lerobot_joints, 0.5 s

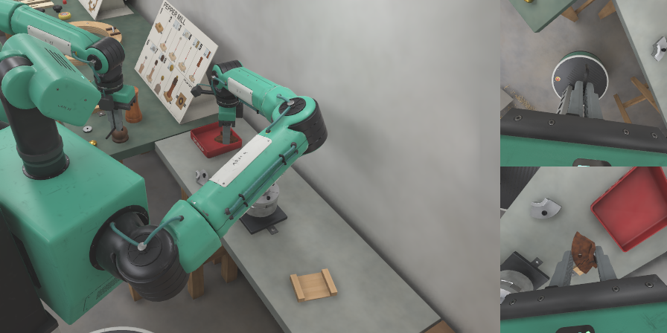R joints 107 8 -110 80 -69 77 -63, 617 37 994, -1 0 -100, 78 63 -1, 34. L joints 132 55 -111 137 -63 83 103, 363 213 1087, -1 1 -100, 44 -90 -1, 4. Torso joints 614. Base. Camera -237 -661 1855, 61 43 -66, 61 -79 5
{"right_j1.pos": 107.0, "right_j2.pos": 8.3, "right_j3.pos": -109.9, "right_j4.pos": 80.0, "right_j5.pos": -69.2, "right_j6.pos": 76.6, "right_j7.pos": -62.6, "right_grip.pos": 31, "left_j1.pos": 132.0, "left_j2.pos": 54.6, "left_j3.pos": -111.1, "left_j4.pos": 137.5, "left_j5.pos": -63.4, "left_j6.pos": 83.4, "left_j7.pos": 102.8, "left_grip.pos": 3, "t1.pos": 613.6, "forward.pos": 0.0, "left.pos": 0.0, "turn_left.pos": 0.0}

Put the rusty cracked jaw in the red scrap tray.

{"right_j1.pos": 97.5, "right_j2.pos": -8.6, "right_j3.pos": -108.3, "right_j4.pos": 51.1, "right_j5.pos": -71.2, "right_j6.pos": 79.6, "right_j7.pos": -100.9, "right_grip.pos": 0, "left_j1.pos": 131.9, "left_j2.pos": 54.4, "left_j3.pos": -111.2, "left_j4.pos": 137.6, "left_j5.pos": -63.5, "left_j6.pos": 83.2, "left_j7.pos": 103.0, "left_grip.pos": 0, "t1.pos": 614.7, "forward.pos": -0.1, "left.pos": 0.0, "turn_left.pos": 0.0}
